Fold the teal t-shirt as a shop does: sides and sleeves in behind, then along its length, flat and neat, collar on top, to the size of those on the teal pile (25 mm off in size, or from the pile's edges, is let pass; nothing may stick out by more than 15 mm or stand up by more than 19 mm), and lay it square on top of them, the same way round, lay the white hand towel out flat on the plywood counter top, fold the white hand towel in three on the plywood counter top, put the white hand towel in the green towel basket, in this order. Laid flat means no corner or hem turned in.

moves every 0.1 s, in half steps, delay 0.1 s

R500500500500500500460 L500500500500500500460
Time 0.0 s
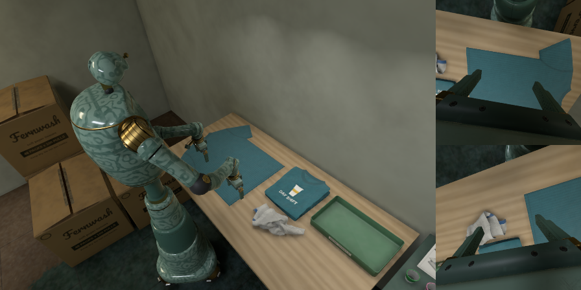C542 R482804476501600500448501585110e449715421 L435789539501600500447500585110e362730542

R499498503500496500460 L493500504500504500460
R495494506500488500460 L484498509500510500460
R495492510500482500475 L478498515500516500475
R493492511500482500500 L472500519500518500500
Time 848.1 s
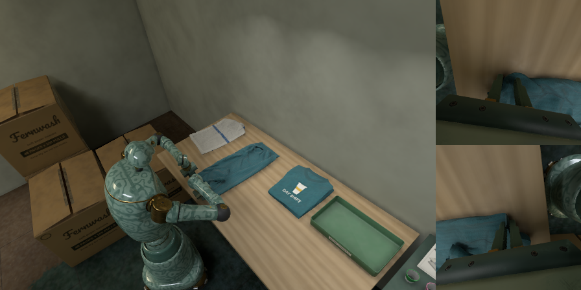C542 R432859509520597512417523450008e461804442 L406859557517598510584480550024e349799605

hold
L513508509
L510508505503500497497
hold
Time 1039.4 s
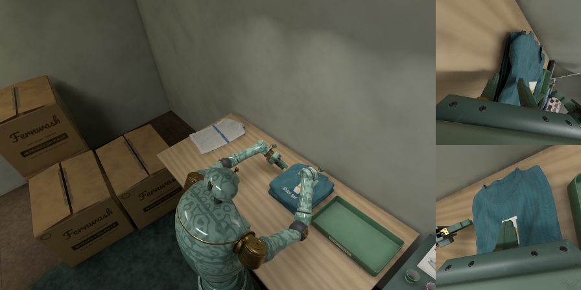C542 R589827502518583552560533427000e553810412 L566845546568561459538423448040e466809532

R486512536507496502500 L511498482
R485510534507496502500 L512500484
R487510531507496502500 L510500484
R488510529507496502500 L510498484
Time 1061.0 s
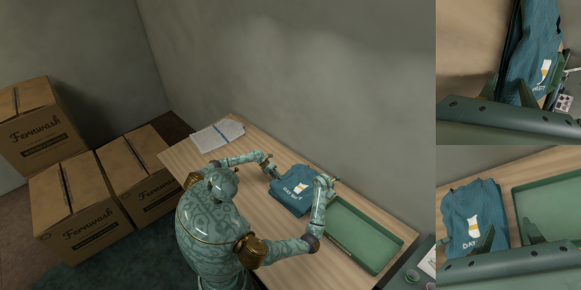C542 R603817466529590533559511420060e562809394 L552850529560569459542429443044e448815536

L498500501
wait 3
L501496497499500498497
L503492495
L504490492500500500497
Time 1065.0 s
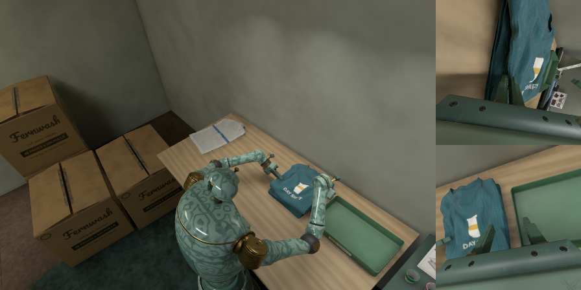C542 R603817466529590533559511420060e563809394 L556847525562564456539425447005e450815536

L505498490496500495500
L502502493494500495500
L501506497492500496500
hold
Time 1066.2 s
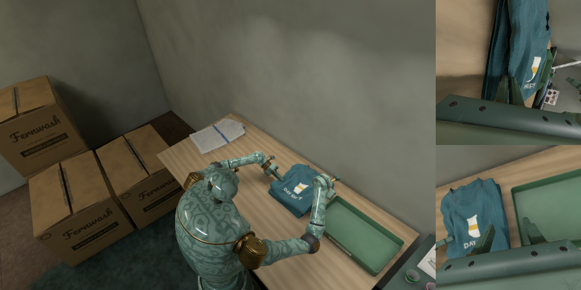C542 R603817466529590533559511420060e563809394 L557848523565560453536421450005e450817535

L499500498
hold
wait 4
L498494501500500500517
L498492501
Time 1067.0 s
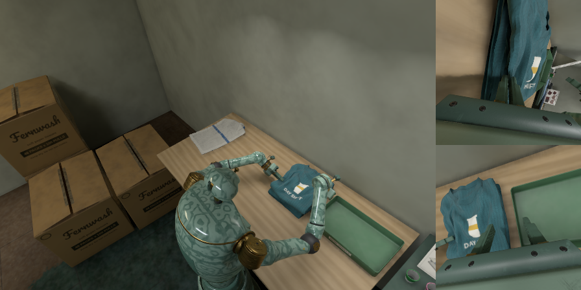C542 R603817466529590533559511420060e563809394 L557848523565560453536421450005e450817535

L498492501
L496494501
hold
L497496503
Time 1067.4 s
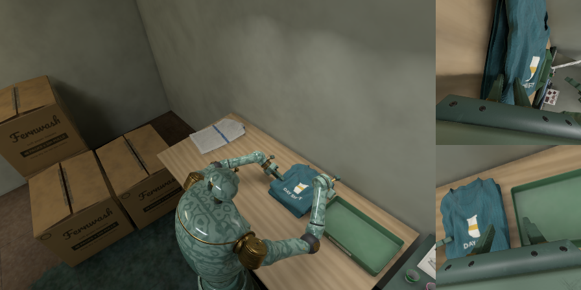C542 R603817466529590533559511420060e563809394 L556846523565560453536421450022e449817535

L493492513503500501500
L490486522505500503500
L487484525505500503500
L487484525505500503500
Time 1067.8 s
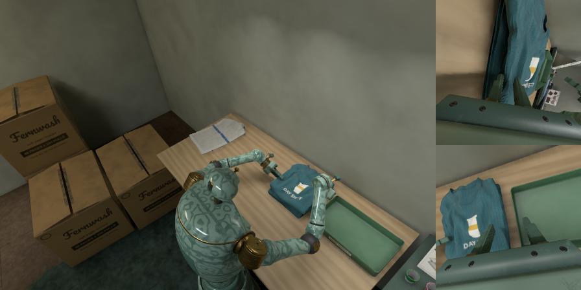C542 R603817466529590533559511420060e563809394 L555844527564561454537423449022e448815537

L487484525506500505500
L489484526506500505500
L502484539507496502500
L514480552510492499500
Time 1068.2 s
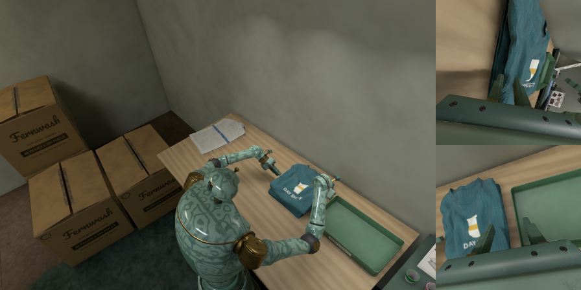C542 R603817466529590533559511420060e563809394 L552841533563565457540426446022e448811539

L518480557514490498500
L517482555514490498500
L511488534
hold
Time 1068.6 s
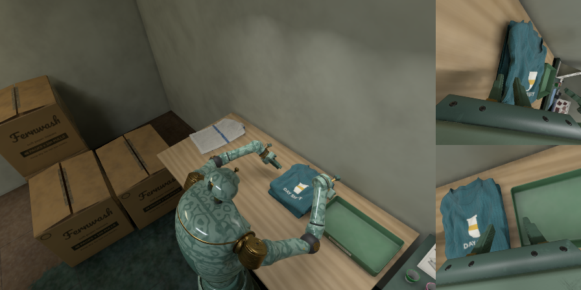C542 R603817466529590533559511420060e563809394 L556837545566567467542430442022e452808539

hold
hold
L512498511503498497514
L524500522505494496500
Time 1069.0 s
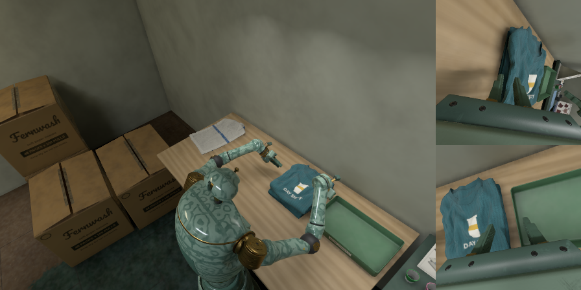C542 R603817466529590533559511420060e563809394 L557837546567567468542431442032e453808539

L531500526507492496500
L535502527508492493500
L538504528508490493500
L538504528508490493500
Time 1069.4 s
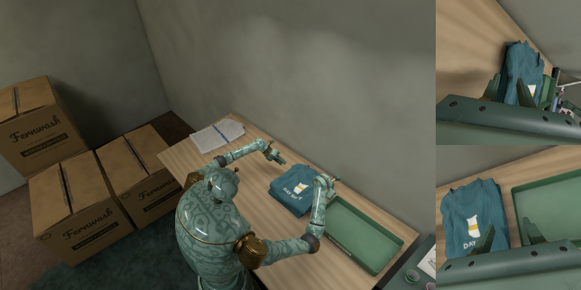C542 R603817466529590533559511420060e563809394 L565838552571566476543432441036e460807537

L539506524510490491500
L538510520510488491500
L534516515507488489500
L532524509503490489500
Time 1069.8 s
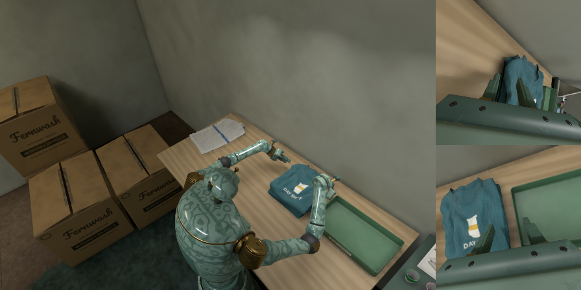C542 R603817466529590533559511420060e563809394 L573840557577562485543432441036e466808533

L527528500501492489500
L525526492500492492500
L521516487
L517504482499498498500
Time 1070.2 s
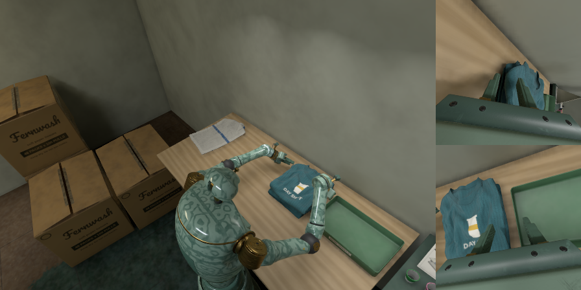C542 R603817466529590533559511420060e563809394 L579846556581558489542430443036e470810529

L516500478
L514500479
L512498479
L511498480
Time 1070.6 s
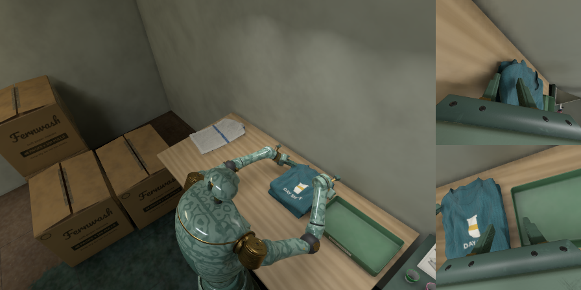C542 R603817466529590533559511420060e563809394 L583846552581557489542429443036e472810527

hold
hold
hold
hold
L499498498
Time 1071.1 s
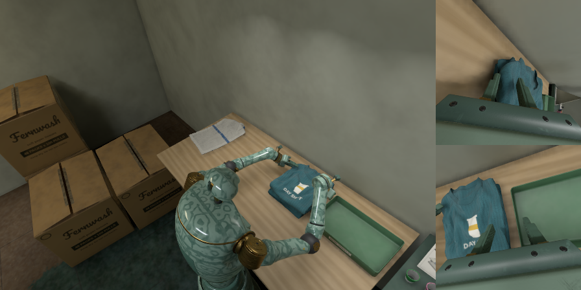C542 R603817466529590533559511420060e563809394 L583846550581557489542429443036e472811527

L498498501
hold
hold
hold
L501498496502500499497
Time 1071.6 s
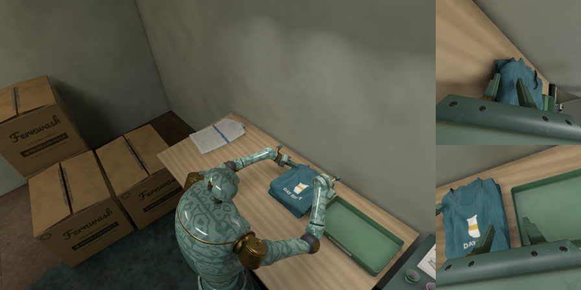C542 R603817466529590533559511420060e563809394 L583846550581557489542429443036e472811527

L502498493
L502498493499502498497
L504496492
L501498496500500500497
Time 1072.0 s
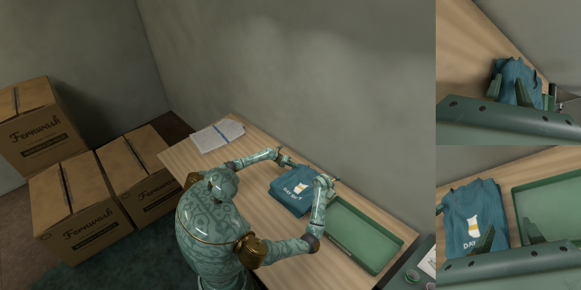C542 R603817466529590533559511420060e563809394 L584846549582557489541429443030e472811526

L499498498
L500498500500500500497
L500498500
L500498500500500500497
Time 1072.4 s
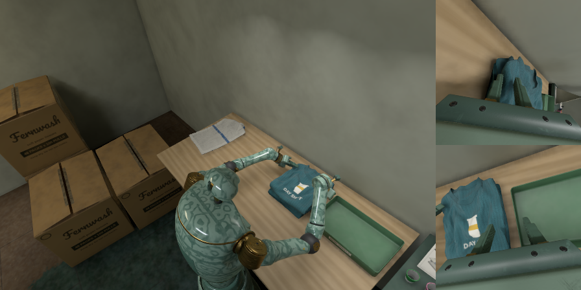C542 R603817466529590533559511420060e563809394 L584846549581557489541429443024e473811526

hold
L497498499500500500497
hold
L500500500500500500497
